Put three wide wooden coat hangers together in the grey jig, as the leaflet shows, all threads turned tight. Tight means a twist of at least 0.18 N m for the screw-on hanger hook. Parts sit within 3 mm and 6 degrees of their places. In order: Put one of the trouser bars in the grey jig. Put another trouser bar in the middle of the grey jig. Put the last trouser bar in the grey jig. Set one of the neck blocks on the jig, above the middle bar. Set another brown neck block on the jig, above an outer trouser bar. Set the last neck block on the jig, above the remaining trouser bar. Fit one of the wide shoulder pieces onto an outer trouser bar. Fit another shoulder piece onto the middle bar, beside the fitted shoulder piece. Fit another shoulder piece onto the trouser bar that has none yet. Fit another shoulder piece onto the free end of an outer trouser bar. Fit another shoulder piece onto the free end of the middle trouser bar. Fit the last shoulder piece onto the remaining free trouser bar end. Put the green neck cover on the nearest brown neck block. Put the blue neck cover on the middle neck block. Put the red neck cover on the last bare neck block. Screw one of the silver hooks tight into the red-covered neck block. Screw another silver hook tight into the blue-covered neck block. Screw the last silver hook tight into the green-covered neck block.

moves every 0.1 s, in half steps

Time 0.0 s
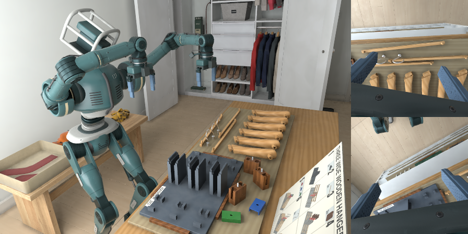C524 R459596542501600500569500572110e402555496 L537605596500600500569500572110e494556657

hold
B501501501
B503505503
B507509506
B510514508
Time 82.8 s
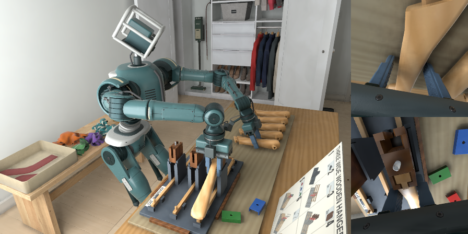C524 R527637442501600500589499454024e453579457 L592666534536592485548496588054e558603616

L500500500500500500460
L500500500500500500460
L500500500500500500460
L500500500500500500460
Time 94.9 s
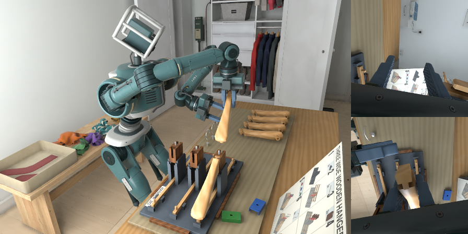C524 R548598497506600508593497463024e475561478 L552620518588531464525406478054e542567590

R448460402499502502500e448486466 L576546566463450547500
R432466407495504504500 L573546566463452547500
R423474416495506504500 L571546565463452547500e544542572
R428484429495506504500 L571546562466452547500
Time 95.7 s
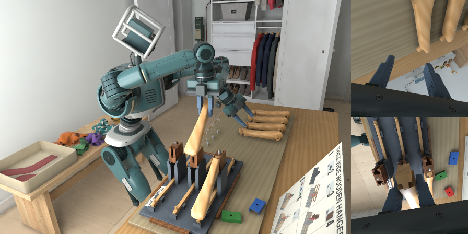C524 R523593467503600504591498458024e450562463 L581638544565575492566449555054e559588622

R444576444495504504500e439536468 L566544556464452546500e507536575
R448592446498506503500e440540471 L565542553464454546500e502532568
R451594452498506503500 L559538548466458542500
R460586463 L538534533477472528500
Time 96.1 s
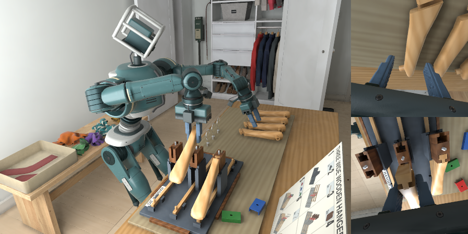C524 R510614454501600501589499454024e437571456 L596648556538592487550491586054e560596636

R472572474496502502500 L518528516491486513500
R485554484 L506516505496496505500
R495538494
R500520500
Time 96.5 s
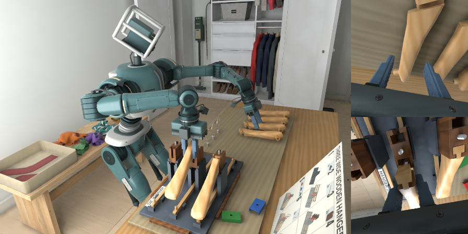C524 R508625451501600499589499454024e433576454 L597651557535593485548496588054e560598638

L498500499501500498500
hold
hold
R500502503 L504508501
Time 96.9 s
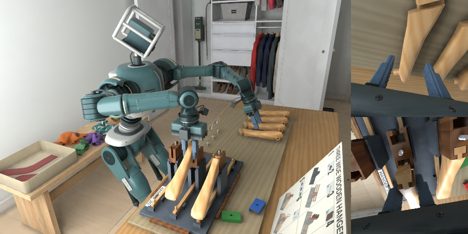C524 R508626451501600499589499454024e433577454 L597652557535592486548495588054e560598638

R502508504501500498500 L508520499
R502518504 L514538495
R502526504 L519548491
R502532501 L518546493
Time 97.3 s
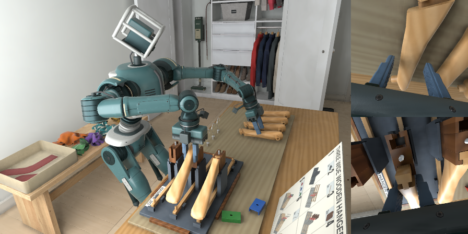C524 R508630452501600500589499454024e433578454 L601660556535593486548495588054e560602636

R500532500 L515536493
R498528499 L511528496
R500522500 L507520498
R500518500 L503512500
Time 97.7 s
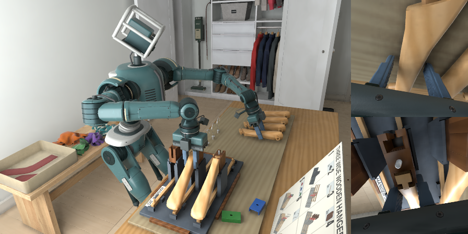C524 R508636452502600500589499454024e433580453 L603666555535593486548495588054e559605634

R500512500
R500506500
hold
hold
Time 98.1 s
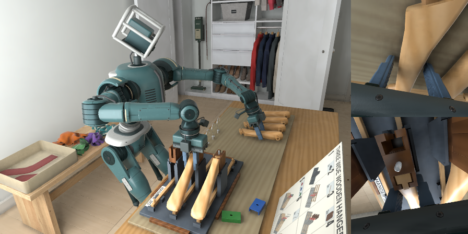C524 R508637452501600500589499454024e433581453 L602666555535592486548495588054e559605634

L501500498500500500460
L501500498500500500460
L500500500500500500460
L500500500500500500460
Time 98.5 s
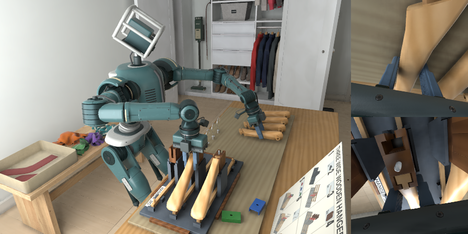C524 R508637452501600500589499454024e433581453 L603666555535592486548495588036e559605634

L500500500500500500490
L500500500500500500490
L500500500500500500490
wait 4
R500502500502500501516
hold
hold
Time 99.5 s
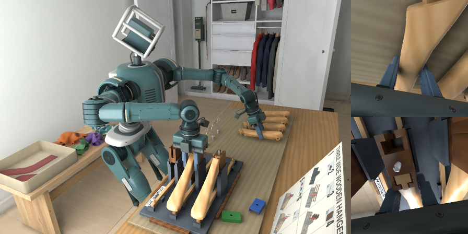C524 R508637452501600500589499454030e433581453 L603666555535592486548495588035e559605634

hold
hold
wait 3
R500484500e498488503 L500482500e502484501
R500466500 L498464499501502498500
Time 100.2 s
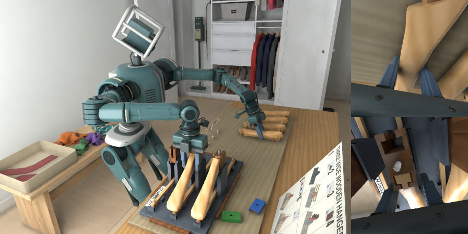C524 R508636452501600500589499454040e433580453 L603665555535592486548495588035e560604634

R500448503 L486450485509512487500
R504438505500498500504 L471444466519524474500
R514426515 L454444444528536461500
R521418528501498498500 L444446431536546452500
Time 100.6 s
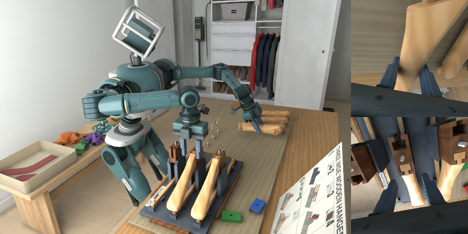C524 R509625453501600500589499454044e434576455 L599655550546588489556480580035e560598628

R532408541e534454518 L439446425539550447500e492456417
R539400548498498499500 L437444424539550447500e484454414
R542396554498498499500 L439446425537550450500e479458417
R544400555501496498500 L441450429536546452500e474462424
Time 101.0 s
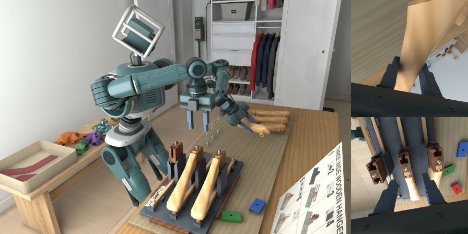C524 R517602464502600500590498456044e443565459 L584642532575565488563433539035e557589610

R549412561501496498500 L449456438531540458500e473464435
R553430569500496497500 L454462444526536465500e471468441
R550458567 L449456438528538461500e467464443
R546484559501498498500 L439448425534546453500e457458436
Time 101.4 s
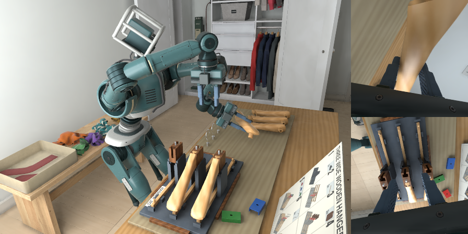C524 R528587478504600501591497458044e455556468 L573632518587543476546411505035e551581597

R551498562501498498500 L430444416538550448500e450454436
R560502574500496497500 L427446417539550447500e447454444
R569502588500496497500 L428448419538550448500e446454452
R573500593501496496500 L431452422536548452500
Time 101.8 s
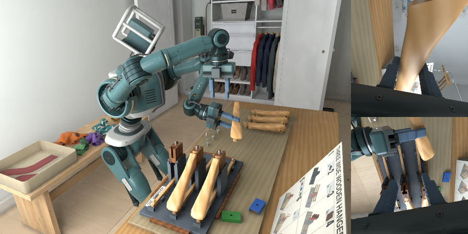C524 R540587494505600501592496460044e468554477 L557621500586519452503405468035e539571584

R564506582502496497500 L447462441527536463500e471478479
R551516565501496498500 L464476464517522477500e493498492
R532524538 L484488481507512490500e503504500
R512528514 L495496494e502502501
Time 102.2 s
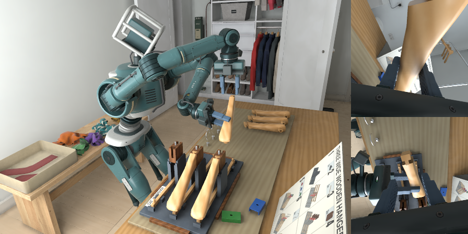C524 R551589507506600502593495463044e479555487 L549615491578511439479413456035e536568581

R503520500 Le502502501
hold
R500500500
hold
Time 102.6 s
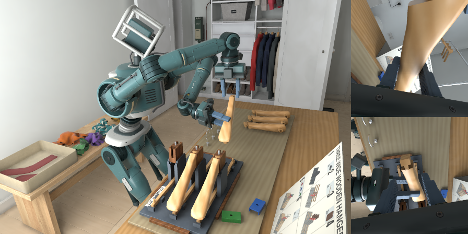C524 R552592508506600502593495463044e479556486 L549615491578511438478413456035e536569581

R498502499 L500500500501500498500
R502514501501500496500
R503530502500500493500
R503548502
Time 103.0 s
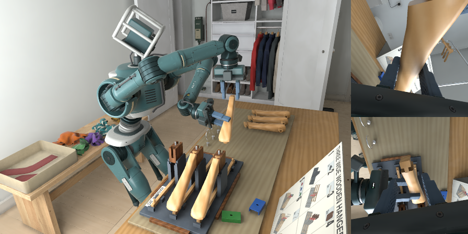C524 R552594508508600502592493463044e478557484 L549615491578511438477413456035e536569581

R506558502
R506552502
R503536500
R500516500
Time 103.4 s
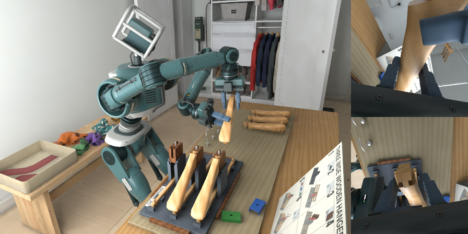C524 R553606508509600502592492463044e479561481 L549615491578511438477413456035e536569581

hold
hold
R500500500498500499460
R500500500498500499460
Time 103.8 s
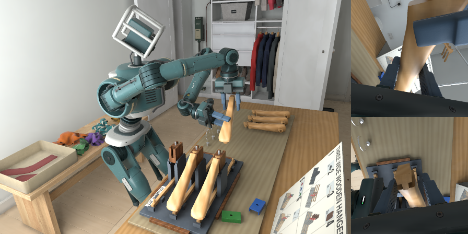C524 R553606508510600501592491463040e479561481 L549615491578511438477413456035e536569581

R500500500500500500460
R499500502500500500465
hold
hold
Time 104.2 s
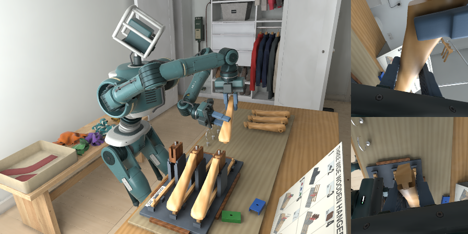C524 R553606508510600501592491463024e478561481 L549615491578511438477413456035e536569581

hold
R500500500
hold
hold
L500500500500500500524
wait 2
L500500500
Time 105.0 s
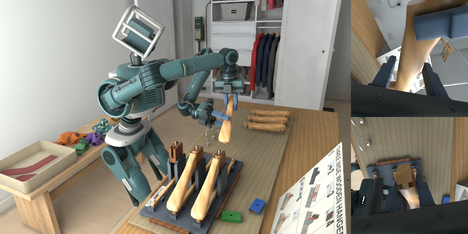C524 R553606508510600501592491463024e478561481 L549615491578511438477413456053e536569581

hold
hold
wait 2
L491498508
L477496518
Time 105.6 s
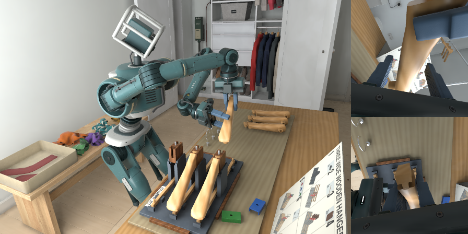C524 R553606508510600502592491463024e478561481 L548615492578511438477413456059e536568581

L459494532
R498498499 L448494541
R490492493 L454494536
R476482482499502502500 L469494525
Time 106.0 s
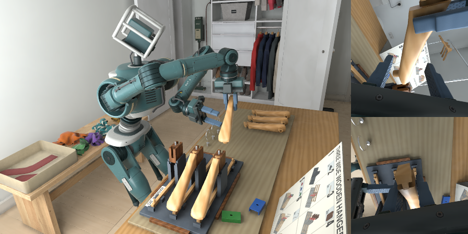C524 R553606508510600501592491463024e478561480 L539614499578511438477413456059e535566582

R455466467 L484496511e493488500
R436452453500502503500 L495500504e494494498
R420446443499504504500e427478461
R412450438499504504500e421482462 L502502501499498502496
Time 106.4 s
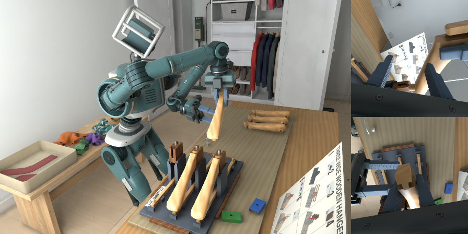C524 R540597498508600501592493460024e466557473 L537613500578511438477413456059e534565582

R408460432499504504500e417492461 L512504511495494506500
R405470430499504504500e415502460 L525510526491488513500
R403482429498504506500e414512462 L548520550481476526500
R403492429e414520464 L569530571473464537500
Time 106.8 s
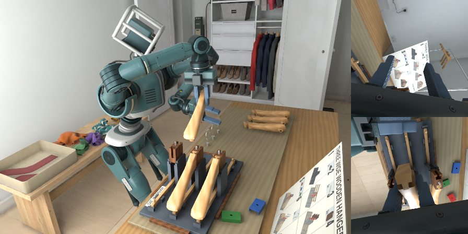C524 R522591486507600501591494458024e447557464 L541615504581513443487409460055e539568585

R403506429498502506500e412530468 L583538583468456543500
R405522433500504507500 L584540589466454547500
R416548438 L584542592466454547500
R429574448499504504500 L585540590466454547500e549542588
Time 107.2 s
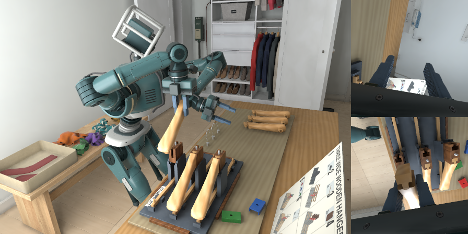C524 R500595469503600500590497456024e429566457 L560624525589534468532406490055e551578600

R444594458 L584542589466454547500e542538595
R457602468499502504500 L581542589466454547500e534538602
R470594480498502503500 L579542588466454547500e524536602
R479578487 L578540587466454547500
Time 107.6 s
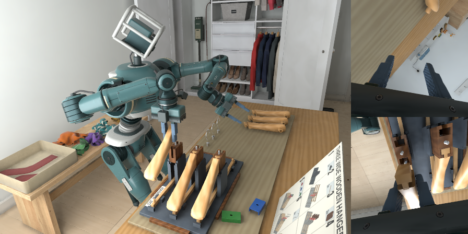C524 R491614462501600500589499454024e417579454 L576632542582555484557422524055e559586622

R490556493 L576540586466454547500
R497538498 L577540584466454547500
R500520500 L575540583466454547500
L574538582466456547500e488526581
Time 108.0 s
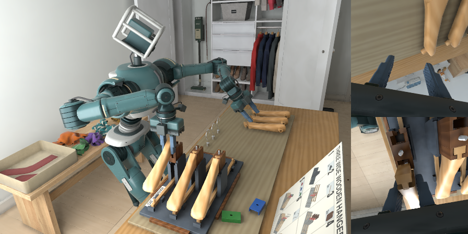C524 R489625461501600499589499454024e415582454 L592641561562578492564455562055e559594642

L570536577467458545500e487518568
L563532569469462539500e488514551
L541530545481474526500e491518528
L521526523491486513500e496514512
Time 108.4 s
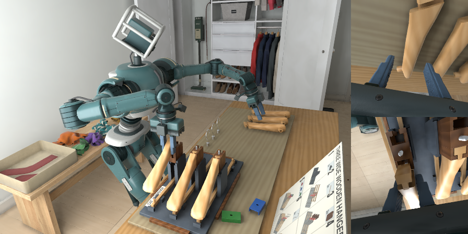C524 R489626461501600499589499454024e415582454 L607649577537592487549493587055e556598653

L506516505
hold
L500500500
hold
R500500500 L500502500
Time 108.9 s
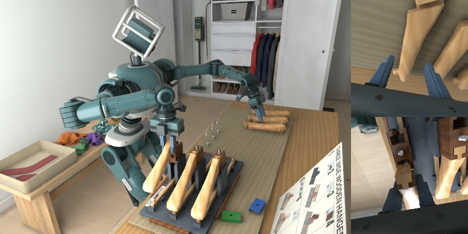C524 R489626461501600499589499454024e415582454 L608651578536592486547495588055e556599654

R500504500 L504510498
R500508503 L508520496
R500518503 L512536494
R500526503 L516548492
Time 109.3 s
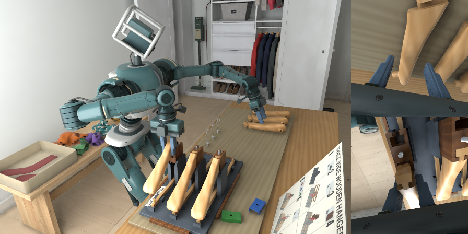C524 R489628461501600499589499454024e415583454 L610656577536592486547495588055e557601652

R502532501 L518546493
R502534501 L514538495
R500530500 L511528496
R499524502 L508522499
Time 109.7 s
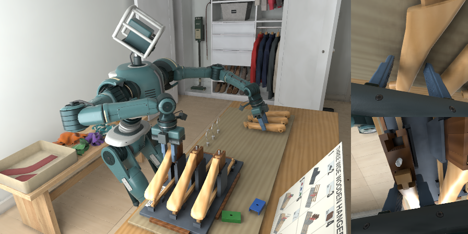C524 R489635462501600499589499454024e415585454 L613664576536592486547495588055e557604649

R500518500 L506512499
R500514500
hold
hold
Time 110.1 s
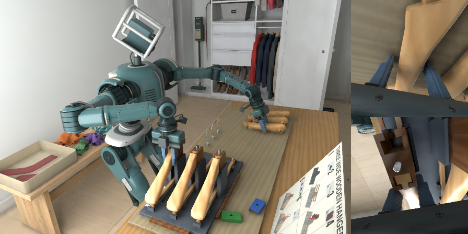C524 R489638462501600499589499454024e415586453 L613666576536592486547495588055e557605649

L498500499500500500460
L500500500500500500460
L500500500500500500460
L500500500500500500460
